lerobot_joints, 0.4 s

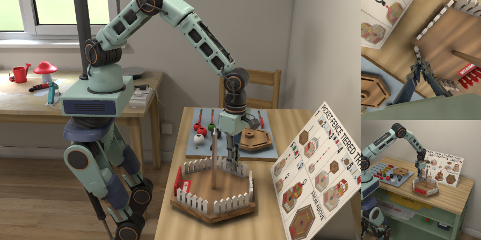R joints 39 49 13 89 -16 44 15, 514 -277 74, 0 -1 -100, -55 -84 1, 6. Torso joints 399. Base. Camera 446 -1336 701, -9 91 -41, 100 9 -2
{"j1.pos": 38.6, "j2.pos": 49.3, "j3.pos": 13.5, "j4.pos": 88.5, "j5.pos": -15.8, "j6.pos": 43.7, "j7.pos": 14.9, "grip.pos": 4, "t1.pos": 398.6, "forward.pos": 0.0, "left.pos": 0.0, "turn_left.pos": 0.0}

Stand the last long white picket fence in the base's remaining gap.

{"j1.pos": 38.6, "j2.pos": 50.8, "j3.pos": 13.5, "j4.pos": 86.7, "j5.pos": -15.5, "j6.pos": 45.3, "j7.pos": 14.4, "grip.pos": 18, "t1.pos": 398.5, "forward.pos": -0.2, "left.pos": 0.1, "turn_left.pos": 0.0}
